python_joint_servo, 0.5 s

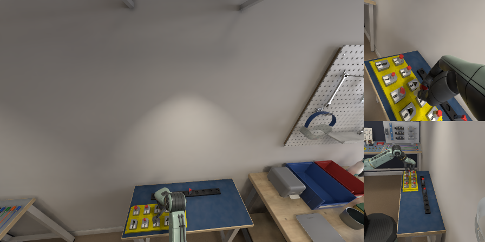R joints 1 -7 125 20 -87 -23, 470 85 115, -7 6 -100, 88 47 -3, 0, tips 20 43 148, 22 68 150, 8 54 76, -13 52 67. Torso joints 788. Base. Head -5 31. Camera 120 -7 921, 85 -7 -52, -8 -100 0
arm.servo_j([0.011, -0.129, 2.174, 0.344, -1.520, -0.399])
arm.gripper.move(0.000)
arm.move_thumb(0.020, 0.043, 0.148)
arm.move_index(0.022, 0.068, 0.150)
arm.move_middle(0.008, 0.054, 0.076)
arm.move_ring(-0.013, 0.052, 0.067)
torso.move(0.788)
base.move(0.000, 0.000, 0.000)
head.move(-0.079, 0.549)

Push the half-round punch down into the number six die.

arm.servo_j([-0.098, -0.058, 2.094, 0.493, -1.590, -0.625])
arm.move_thumb(0.023, 0.052, 0.145)
arm.move_index(0.023, 0.059, 0.147)
arm.move_middle(0.008, 0.053, 0.076)
